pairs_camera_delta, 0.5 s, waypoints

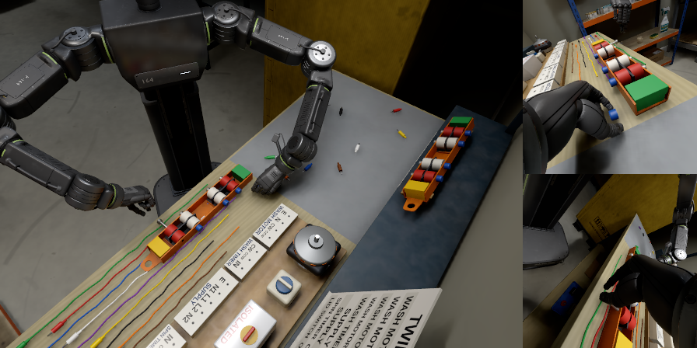R -334 104 965, 18 71 68, 63 -61 48, 1, tips 12 29 105, 14 48 106, 6 37 62, -8 34 55, -18 33 50. L -9 37 1077, -31 35 88, 63 -61 47, 17, tips 14 -19 105, 13 -60 105, 5 -37 62, -8 -34 55, -18 -33 50. Base. Camera 1748, 1 -61 -79

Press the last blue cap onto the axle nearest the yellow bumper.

R: position x=+25 y=+24 z=+17 rotation rx=-4.1 ry=+3.8 rz=-2.8 grip=-1 thumb thumb_x=+1 thumb_y=+12 thumb_z=-3 index index_x=+2 index_y=-13 index_z=-3 middle middle_x=+0 middle_y=+0 middle_z=+0 ring ring_x=+0 ring_y=+0 ring_z=+0 little little_x=+0 little_y=+0 little_z=-1 | L: position x=-2 y=+0 z=+0 rotation rx=-13.9 ry=+13.8 rz=-8.5 grip=-6 thumb thumb_x=-1 thumb_y=-5 thumb_z=+0 index index_x=+0 index_y=+5 index_z=+0 middle middle_x=+0 middle_y=+0 middle_z=+0 ring ring_x=+0 ring_y=+1 ring_z=-1 little little_x=+0 little_y=+0 little_z=-1 | base forward=+0 left=+0 turn_left=+0.0
